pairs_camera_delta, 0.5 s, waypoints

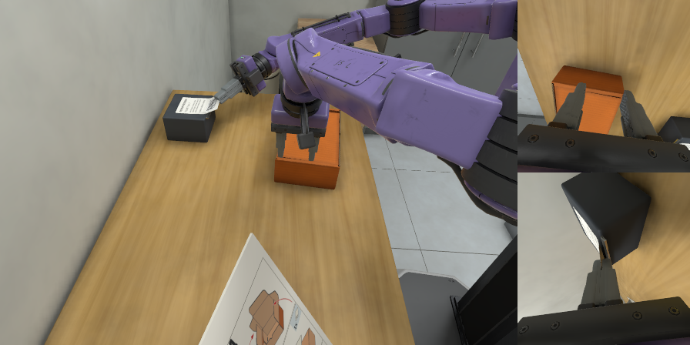R -100 -197 896, -74 64 -19, 44 68 59, 0. L 75 -44 674, 3 57 82, -98 -12 13, 50. Base. Camera 566, 0 -73 -69

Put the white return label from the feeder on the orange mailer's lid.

R: position x=+10 y=-57 z=-62 rotation rx=-1.3 ry=+9.7 rz=-10.3 grip=-1 | L: position x=+0 y=+0 z=+0 | base forward=+0 left=+0 turn_left=+0.0
